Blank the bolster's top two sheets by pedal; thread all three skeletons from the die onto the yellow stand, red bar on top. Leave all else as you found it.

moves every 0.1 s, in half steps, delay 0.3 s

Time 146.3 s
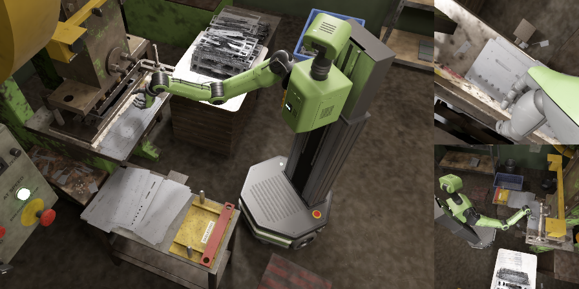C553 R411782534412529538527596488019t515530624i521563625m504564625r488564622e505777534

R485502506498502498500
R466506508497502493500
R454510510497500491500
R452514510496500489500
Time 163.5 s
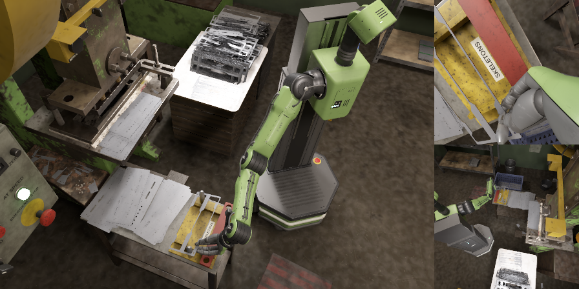C553 R487821373407537501537593505000t515541623i522552625m504551625r488544620e539775436

R514490500t500499500i500501500m500501500r500501500
R516488501t500499500i500502500m500502500r500502500
R516486501t499497499i500502499m500503500r500504501
R520478501t499497499i500502499m500504500r500505500
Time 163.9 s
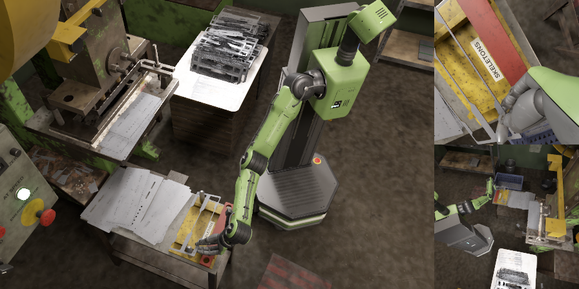C553 R488820373407537501537593505000t516541624i522552625m504551625r488543619e539776436

R525468498t499491500i500509500m500511500r499514502
R534462494500494500500t499483501i499517500m500518500r499523502
R544460489498488500500t500477501i499521500m500519500r500525502
R555466487498478502500t500474501i499525500m500520501r500526501
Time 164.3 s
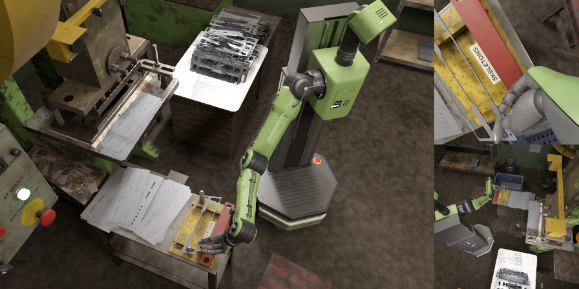C553 R491817373407537501537593505002t516538623i522555625m504554625r488547620e540776437

R562470484498470502500t500481500i500519500m500521500
R566474483498466500500m500515500r500514500
R568474483498464500500i500504500r500509499
R569478487498462502500
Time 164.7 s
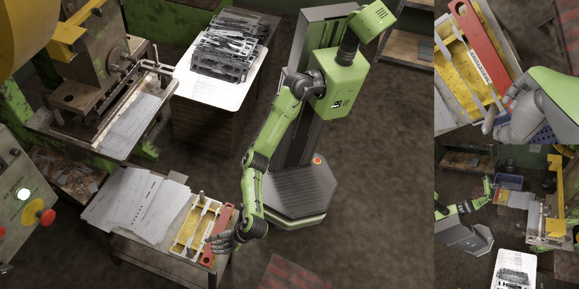C553 R501809370407537492536593507048t515514625i521579625m504575625r488575622e541779438

R570478494498462502500
R571476498496462501500
R571476502495464503500
R570474506495464503500
